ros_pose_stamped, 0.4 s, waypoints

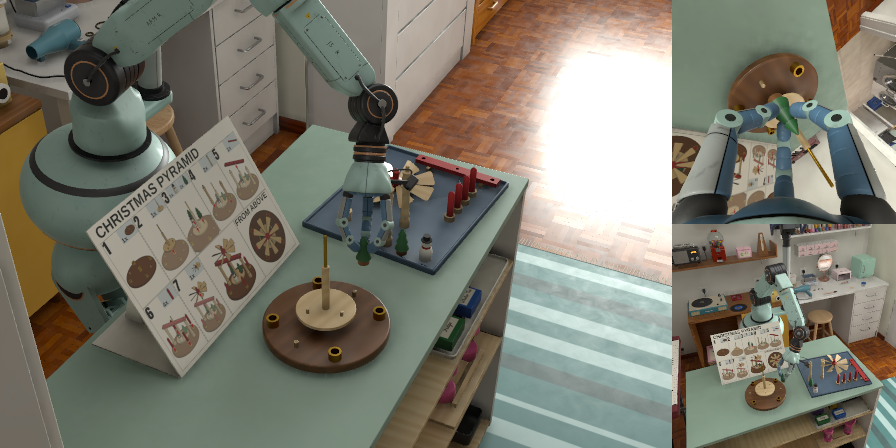R 560 -47 129, 17 -48 -86, 29 -81 51, 15, tips 0 -15 146, 14 8 146, -14 8 146. Base. Camera 1080 -1228 1114, -36 73 -59, 90 44 0
pose: {position: {x: 0.5598, y: -0.0469, z: 0.1295}, orientation: {x: 0.950, y: 0.165, z: 0.044, w: 0.262}}
gripper: {position: 0.0153}
thumb: {thumb_x: 0.0000, thumb_y: -0.0150, thumb_z: 0.1461}
index: {index_x: 0.0139, index_y: 0.0082, index_z: 0.1461}
middle: {middle_x: -0.0138, middle_y: 0.0077, middle_z: 0.1461}
base: {forward: 0.0000, left: 0.0000, turn_left: 0.000}

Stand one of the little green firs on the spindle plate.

pose: {position: {x: 0.5234, y: -0.1092, z: 0.1175}, orientation: {x: 0.949, y: 0.164, z: 0.045, w: 0.266}}
gripper: {position: 0.0008}
thumb: {thumb_x: 0.0000, thumb_y: -0.0073, thumb_z: 0.1426}
index: {index_x: 0.0028, index_y: 0.0017, index_z: 0.1404}
middle: {middle_x: -0.0026, middle_y: 0.0014, middle_z: 0.1404}
base: {forward: -0.0007, left: 0.0001, turn_left: 0.000}
